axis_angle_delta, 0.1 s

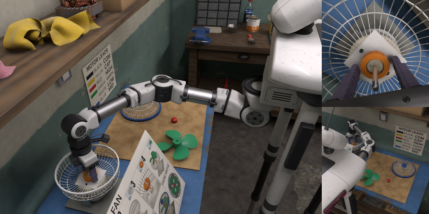R 758 362 128, -1 1 -100, -89 45 1, 59. Base. Camera 284 803 850, 31 -74 -59, -93 -36 -3

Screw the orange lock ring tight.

position: 0.0 0.0 0.0; rotation: 0.00 -0.02 1.00 29.0
